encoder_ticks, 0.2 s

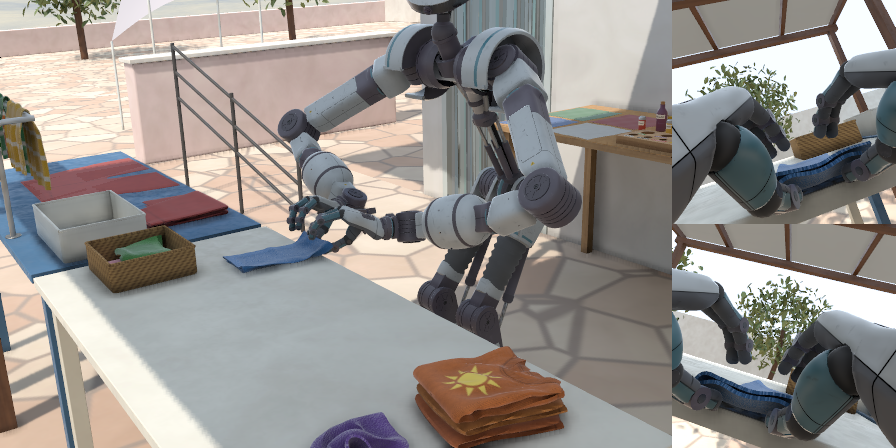R joints 77 47 -104 121 -60 -70 125, 615 -26 43, 76 40 -52, 57 0 82, 49, tips 21 23 154, 30 93 154, 6 93 155. L joints 65 52 -91 122 -63 -61 123, 610 56 42, 75 -40 -53, -57 2 -82, 48, tips 22 -24 153, 30 -92 155, 6 -92 155. Torso joints 453. Base. Camera 1637 1887 747, -48 -82 -30, -85 52 -5
2922,2585,863,3426,1370,1247,3472,49,21,23,154,30,93,154,6,93,155,2790,2644,1016,3439,1328,1358,3451,48,22,-24,153,30,-92,155,6,-92,155,453,0,0,2048

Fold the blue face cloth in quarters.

2921,2586,864,3429,1380,1250,3468,45,21,23,154,30,89,155,6,88,155,2789,2645,1017,3440,1337,1361,3449,40,22,-27,153,30,-86,155,6,-87,155,453,0,0,2048
